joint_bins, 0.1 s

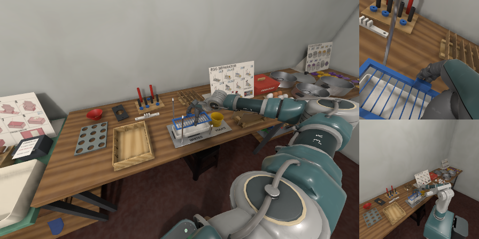R joints 65 90 -82 106 -109 36 -135, 497 -406 121, 7 24 -97, 97 -26 0, 86, tips 15 -5 125, 24 97 126, 6 97 126, -10 43 56, -22 42 51. Torso joints 741. Base. Head -35 45. Camera 119 -53 625, 58 -40 -71, -57 -82 0

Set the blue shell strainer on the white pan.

126 127 127 127 125 125 130 190 128 128 128 128 128 128 128 128 128 128 128 128 128 128 128 128 128 128 128 128 128
